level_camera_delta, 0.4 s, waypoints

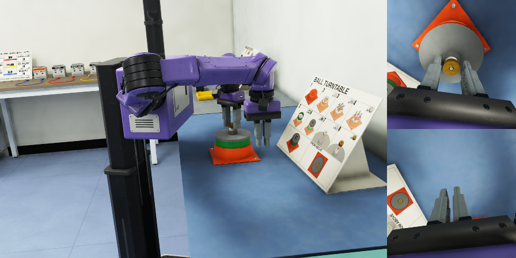R 172 373 1032, 0 100 -1, -100 0 -6, 12. L 112 402 1330, 0 100 0, -66 0 75, 38. Base. Camera 1385, -2 30 96, 100 7 0

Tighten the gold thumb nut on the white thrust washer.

R500500500502500500500 L500500500499395501499 B501500501
